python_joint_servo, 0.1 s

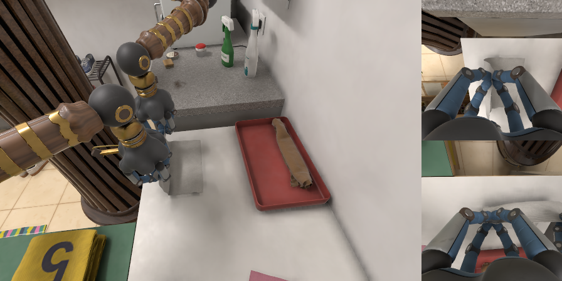R joints 58 80 -102 124 77 -81 -2, 548 -199 918, 1 10 -100, 34 93 9, 5, tips 0 -11 176, 11 -2 176, -1 13 176, -10 2 175. L joints 20 84 -103 120 79 -88 -8, 475 -21 922, 1 11 -99, 34 94 11, 4, tips 0 13 175, 10 -1 174, 0 -11 174, -10 2 174. Torso joints 348. Base. Camera 834 -444 1419, -26 62 -74, 94 33 -5
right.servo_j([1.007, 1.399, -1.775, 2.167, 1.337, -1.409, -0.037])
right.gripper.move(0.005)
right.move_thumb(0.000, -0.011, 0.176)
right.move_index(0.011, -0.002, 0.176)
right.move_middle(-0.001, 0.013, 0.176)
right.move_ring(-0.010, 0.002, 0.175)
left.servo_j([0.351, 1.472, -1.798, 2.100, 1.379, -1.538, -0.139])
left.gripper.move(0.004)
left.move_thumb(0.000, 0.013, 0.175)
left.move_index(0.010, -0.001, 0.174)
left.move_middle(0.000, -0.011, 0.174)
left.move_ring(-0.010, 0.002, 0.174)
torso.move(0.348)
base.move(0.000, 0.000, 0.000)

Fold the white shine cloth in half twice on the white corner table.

right.servo_j([0.946, 1.407, -1.756, 2.078, 1.422, -1.455, -0.069])
right.gripper.move(0.000)
right.move_thumb(0.000, 0.003, 0.166)
right.move_index(-0.012, 0.000, 0.160)
right.move_middle(0.000, -0.010, 0.161)
right.move_ring(0.011, 0.000, 0.161)
left.servo_j([0.385, 1.453, -1.776, 2.036, 1.454, -1.526, -0.250])
left.gripper.move(0.000)
left.move_thumb(0.000, 0.001, 0.167)
left.move_index(-0.007, 0.000, 0.162)
left.move_middle(0.000, 0.007, 0.162)
left.move_ring(0.008, 0.000, 0.161)
